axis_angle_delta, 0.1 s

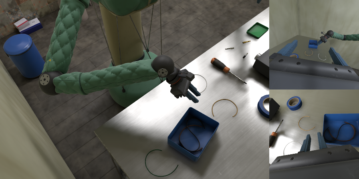R 802 -115 958, 55 44 -71, 62 -78 0, 24. L 716 309 1179, 37 -93 -7, -93 -36 -11, 110. Camera 1199 -558 1869, -52 22 -83, 50 86 -8

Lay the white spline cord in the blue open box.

right position: -2.5 3.2 -1.2; rotation: 0.14 -0.08 0.99 9.6; gripper: 2.7
left position: 0.0 0.0 0.0; rotation: 0.67 -0.70 0.24 0.1
